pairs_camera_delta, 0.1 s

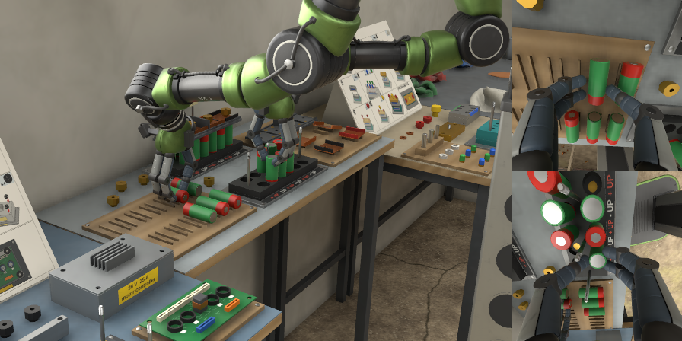R 34 -31 1538, -2 93 37, 84 22 -50, 17, tips 0 -18 145, 12 16 147, -12 16 146. L -161 39 1480, -3 93 37, 56 -29 78, 28, tips 0 22 145, 12 -23 146, -12 -22 146. Base. Camera 1463, 2 -93 -37

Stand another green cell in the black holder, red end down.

R: position x=+0 y=+0 z=+0 grip=-1 thumb thumb_x=+0 thumb_y=-1 thumb_z=+0 index index_x=+0 index_y=+1 index_z=+0 middle middle_x=+0 middle_y=+1 middle_z=+0 | L: position x=+0 y=+1 z=+1 rotation rx=-0.1 ry=+0.0 rz=+0.1 grip=-7 thumb thumb_x=+0 thumb_y=-4 thumb_z=+1 index index_x=+0 index_y=+4 index_z=+1 middle middle_x=+0 middle_y=+4 middle_z=+1 | base forward=+0 left=+0 turn_left=+0.0
